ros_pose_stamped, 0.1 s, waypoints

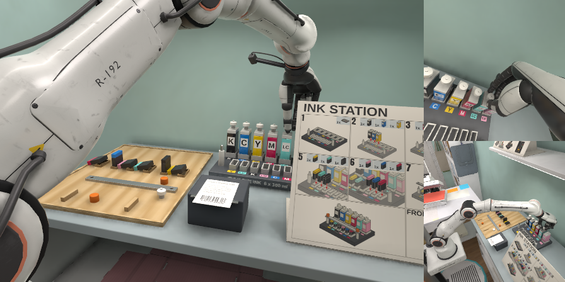R 827 -287 155, 2 -2 -100, 97 -24 2, 13, tips 21 46 177, 34 83 178, 9 76 178, -15 61 80, -31 60 72. Base. Camera -72 -251 347, 93 23 -28, 24 -97 2
pose: {position: {x: 0.8265, y: -0.2871, z: 0.1547}, orientation: {x: 0.786, y: 0.618, z: 0.000, w: 0.012}}
gripper: {position: 0.0125}
thumb: {thumb_x: 0.0208, thumb_y: 0.0458, thumb_z: 0.1767}
index: {index_x: 0.0344, index_y: 0.0830, index_z: 0.1783}
middle: {middle_x: 0.0087, middle_y: 0.0763, middle_z: 0.1776}
ring: {ring_x: -0.0147, ring_y: 0.0610, ring_z: 0.0796}
little: {little_x: -0.0311, little_y: 0.0596, little_z: 0.0724}
base: {forward: 0.0000, left: 0.0000, turn_left: 0.000}

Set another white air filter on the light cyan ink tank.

pose: {position: {x: 0.8264, y: -0.2870, z: 0.1543}, orientation: {x: 0.786, y: 0.618, z: 0.000, w: 0.012}}
gripper: {position: 0.0141}
thumb: {thumb_x: 0.0208, thumb_y: 0.0453, thumb_z: 0.1767}
index: {index_x: 0.0345, index_y: 0.0845, index_z: 0.1784}
middle: {middle_x: 0.0087, middle_y: 0.0777, middle_z: 0.1776}
ring: {ring_x: -0.0142, ring_y: 0.0616, ring_z: 0.0789}
little: {little_x: -0.0305, little_y: 0.0591, little_z: 0.0725}
base: {forward: -0.0002, left: 0.0000, turn_left: 0.000}
